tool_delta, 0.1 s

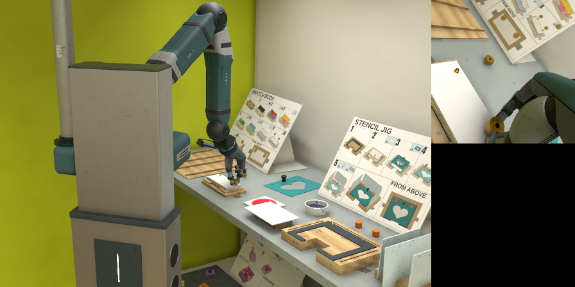R 71 642 1795, 0 100 0, 65 0 76, 9, tips 15 29 125, 16 62 125, 6 45 69. Base. Camera 683, 0 27 96, 100 0 0

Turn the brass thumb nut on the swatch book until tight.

R500500500500500500502t502497500i499504500m500500499 B500500500
